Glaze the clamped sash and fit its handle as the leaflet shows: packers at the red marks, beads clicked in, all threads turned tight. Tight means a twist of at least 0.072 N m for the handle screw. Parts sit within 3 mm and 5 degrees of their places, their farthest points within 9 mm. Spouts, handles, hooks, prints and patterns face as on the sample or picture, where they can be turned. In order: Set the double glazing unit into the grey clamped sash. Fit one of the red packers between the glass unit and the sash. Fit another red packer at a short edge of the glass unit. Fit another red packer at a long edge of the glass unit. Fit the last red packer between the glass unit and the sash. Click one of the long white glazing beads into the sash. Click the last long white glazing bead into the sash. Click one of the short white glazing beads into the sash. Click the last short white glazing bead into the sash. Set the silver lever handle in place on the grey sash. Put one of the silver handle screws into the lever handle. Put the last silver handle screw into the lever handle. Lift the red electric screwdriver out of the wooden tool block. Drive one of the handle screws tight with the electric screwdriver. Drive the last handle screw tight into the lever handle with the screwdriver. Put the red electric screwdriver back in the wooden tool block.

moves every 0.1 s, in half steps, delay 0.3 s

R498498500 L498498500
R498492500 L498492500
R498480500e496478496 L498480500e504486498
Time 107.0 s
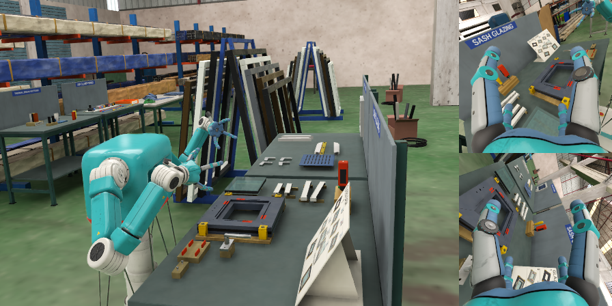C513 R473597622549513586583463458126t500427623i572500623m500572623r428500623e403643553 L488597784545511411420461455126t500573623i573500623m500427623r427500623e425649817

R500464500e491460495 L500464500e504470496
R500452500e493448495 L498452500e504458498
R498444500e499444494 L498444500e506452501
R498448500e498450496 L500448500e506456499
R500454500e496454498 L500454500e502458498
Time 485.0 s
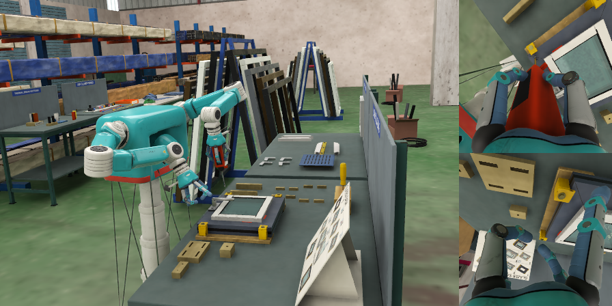C513 R467634648545587481570479569015t500485610i593500611m500514610r407500611e390583609 L485615734510598518599492491035t500523622i524500622m500475622r476500622e505546789

R526506622483428528500t500501500i501500500r501500500 L556490608492500507500i458499468r542499467
R526508622485426527500t500500501i502500498m500501501r497500497 L556490608492500507500i458499468r542499467e483504645
R526508622489426526500i503500497r495500496 L557492610491500505500i458499468r542499467e468504637
R526506622492426523500i504500496r493500493 L557492610491500505500i458499468r542499467e456506630
R526504620494424523500r494500495 L555492607491500505500i458499468r542499467
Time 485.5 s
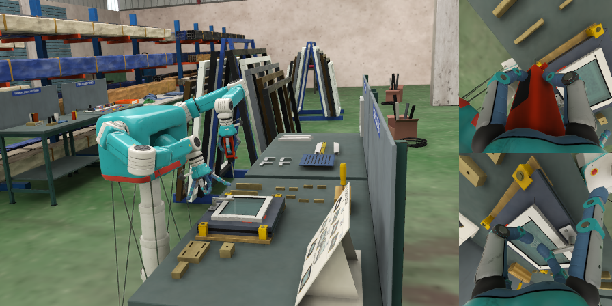C513 R474638680530595488513508599011t500487610i592500612m500512610r409500613e423586624 L498611757505599511600496491035t500523622i524500622m500475622r476500622e508546821

R526504620496422522500r497500497 L551490598493500504500i458499468r542499467
R528504619498424521500r497500497 L542492583495500504500i458499468r542499467
R526510613501426518500r498500498 L528492556497500503500i458499468r542499467
R523516604503432516500 L516494533i458498468r542499467
R516524581503446511500 L508494514500500500500i458498468r542499467
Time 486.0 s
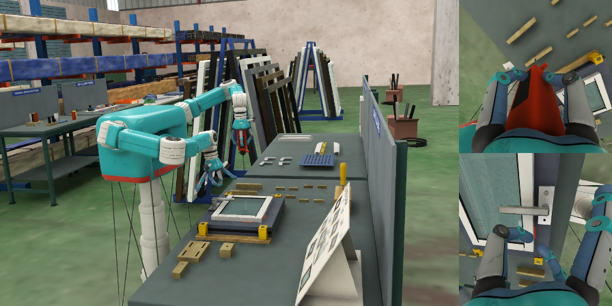C513 R481640713513599495444511582013t500487611i596500609m500513611r405500610e446584649 L512610786500600503600500491035t500523622i524500622m500475622r476500622e497548854

R511532557502462508500 L502494508i458498468r542499467
R505538532503478503500 L499494502i458498468r542499467
R502540512502492501500 Li458498468r542498467
R500538500500498500500 Li458498468r542498467
R498532501 Li458498468r542498467
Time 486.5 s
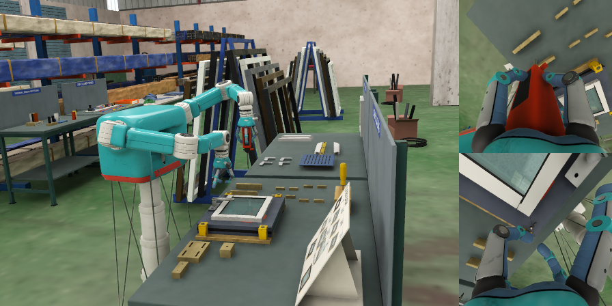C513 R487645736501600500410501544013t500487611i596500608m500513611r405500610e454586674 L517610795498600501600502491035t500523622i524500622m500475622r476500622e492549861

R498522501 Li458498468r542498467
R498512501 Li458498468r542498467
R498504501 Li458498468r542498467
Li458498468r542498467
Li458498468r542498467
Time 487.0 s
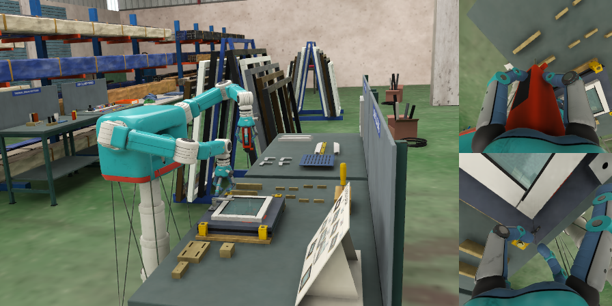C513 R487656739500600500407500537013t500487611i596500608m500513611r405500610e453592676 L517610795498600501600502491035t500523622i524500622m500475622r476500622e492549861

Li458498468r542498467
Li458498468r542498467
Li458498468r542498467
R500498500 Li458498468r542498467
R500502500 Li458498468r542498467
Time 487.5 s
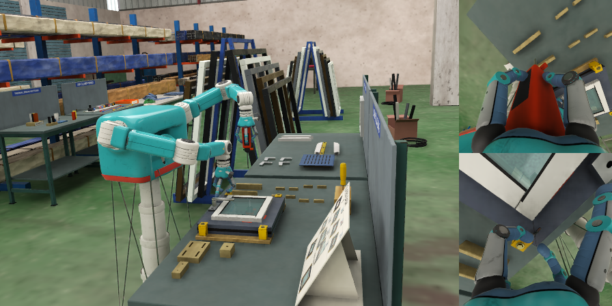C513 R487657739500600501407500537013t500487611i596500608m500513611r405500610e453592677 L517610795499600501600502491035t500523622i524500622m500475622r476500622e492549861

R498508501498498501500 Li458498468r542498467
R498514501494498502500 Li458498468r542498467
R498518501494498502500 Li458498468r542498467
R498516501494498502500 Li458498468r542498467
R498514501 Li458498468r542498467
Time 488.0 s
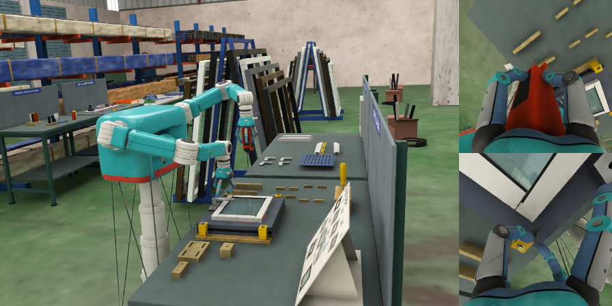C513 R488658739500600500407500537013t500487611i596500608m500513611r405500610e453593677 L517610795499600501600502491035t500523622i524500622m500475622r476500622e492549861

R498508501 Li458498468r542498467
R498504501 Li458498468r542498467
R498500501 Li458498468r542498467
Li458498468r542498467
Li458498468r542498467
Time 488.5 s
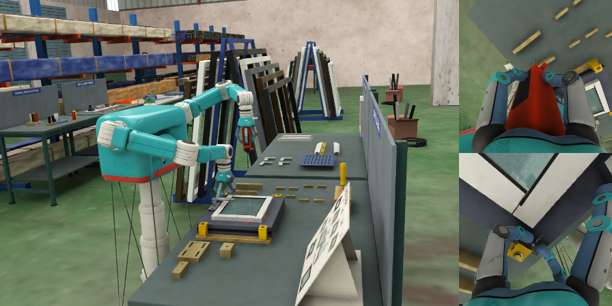C513 R487662739499600496407500536013t500487611i596500608m500513611r405500610e452595680 L517610795499600501600502491035t500523622i524500622m500475622r476500622e492549861

Li458498468r542498467
Li458498468r542498467
R498498501 Li458498468r542498467
R498500501 Li458498468r542498467
Li458498468r542498467
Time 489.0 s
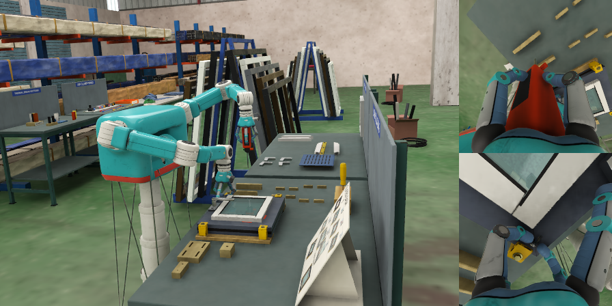C513 R487663739499600496407500536013t500487611i596500608m500513611r405500610e452595680 L517610795499600501600502491035t500523622i524500622m500475622r476500622e492549861

R498500501 Li458498468r542498467
Li458498468r542498467
Li458498468r542498467
Li458498468r542498467
Rm500501501 Li458498468r542498467
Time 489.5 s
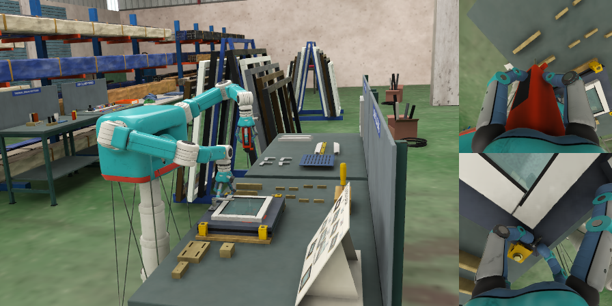C513 R488663739499600496407500536013t500487611i596500608m500513611r405500610e452595680 L517610795499600501600502491035t500523622i524500622m500475622r476500622e492549861

Rt500499501 Li458498468r542498467
Li458498468r542498467
Rt500503501m500497501r499500499 Li458498468r542498467
Rt500504501m500496501 Li458498468r542498467
Rm500495500 Li458498468r542498467
Rt500504500m500495500 Li458498468r542498467
Rt500505500m500495500 Li458498468r542498467
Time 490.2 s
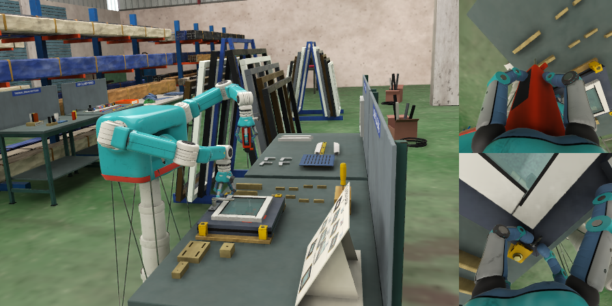C513 R487663739499600496407500536013t500487611i596500608m500513611r405500610e452595680 L517610795499600501600502491035t500523622i524500622m500475622r476500622e492549861

Rt500501499m500499499 Li458498468r542498467
R498498501t500502498i499500502m500496497r500500499 Li458498468r542498467
Rt500502498i496500503m500496497r503500502 Li458498468r542498467
Ri495500504r504500504 Li458498468r542498467
Ri495500504r504500503 Li458498468r542498467
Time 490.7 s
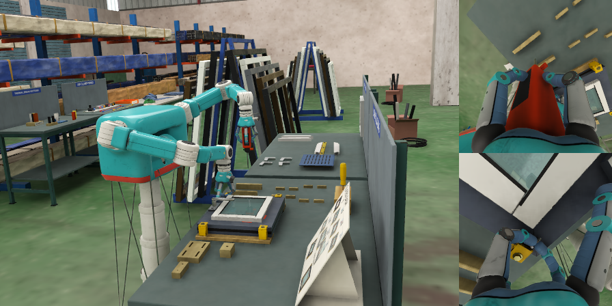C513 R487663739499600496407500536000t500493611i596500608m500507611r406500610e452595680 L517610795499600501600502491035t500523622i524500622m500475622r476500622e492549861

R498498501i495500504 Li458498468r542498467
Ri495500504r502500502 Li458498468r542498467
Ri494500504r504500502 Li458498468r542498467
Ri494500504r503500502 Li458498468r542498467
Ri494500504r501500501 Li458498468r542498467
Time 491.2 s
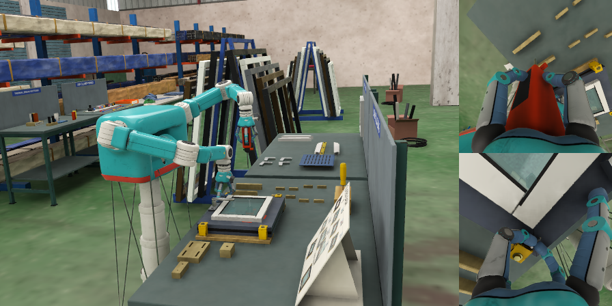C513 R487663739499600496407500536000t500494610i590500613m500506610r412500615e452595680 L517610795499600501600502491035t500523622i524500622m500475622r476500622e492549861

Li458498468r542498467
Li458498468r542498467
R498494501i494500503 Li458498468r542498467
R498490501 Li458498468r542498467
R500484500i495500503m500496498 Li458498468r542498467
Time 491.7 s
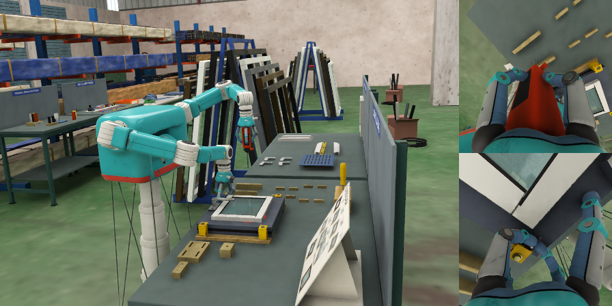C513 R487663739499600496407500536000t500494610i586500616m500506610r415500618e452595680 L517610795499600501600502491035t500523622i524500622m500475622r476500622e492549861

R500480500t500501499i498500501m500498499r498500499 Li458498467r542498467
R498474501t500501500i502500499r497500498 Li458498467r542498467
R498470501i504500498m500499499 Li458498468r542498467
R498468501r497500498 Li458498468r542498467
R498470501t500502499i503500498m500498499 Li458498468r542498467
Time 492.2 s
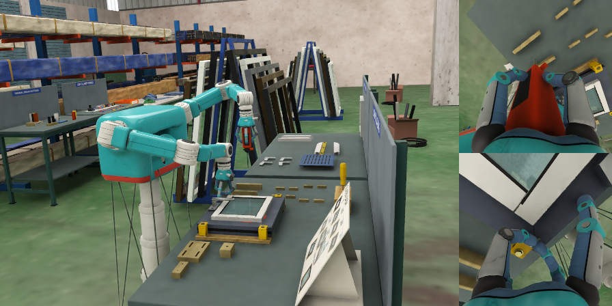C513 R488660739499600496407500536000t500493610i581500619m500506610r414500617e453594680 L517610795498600501600502491035t500523622i524500622m500475622r476500622e492549861

R498474501i502500499 Li458498467r542498467
R498482501r499500499 Li458498467r542498467
R498488501r499500499 Li458498468r542498467
R498492501 Li458498468r542498467
Li458498468r542498467
